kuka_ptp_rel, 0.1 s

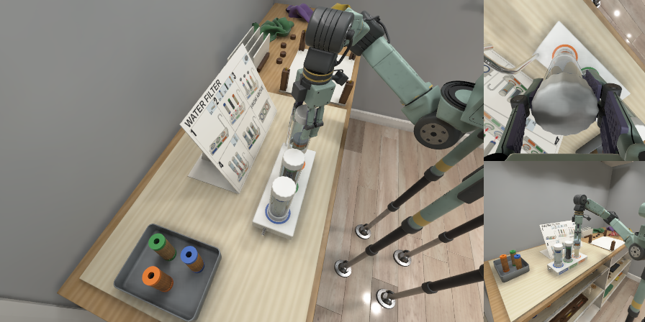R joints 12 113 -63 101 -61 110 -141, 531 294 229, 0 0 -100, -86 51 0, 57. Torso joints 614. Base. Camera 361 744 685, 39 -44 -81, -77 -64 -2

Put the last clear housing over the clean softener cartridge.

PTP_REL {A1 0.21, A2 -1.11, A3 -0.97, A4 1.53, A5 -1.00, A6 -1.10, A7 0.44}
GRIP(48.2)
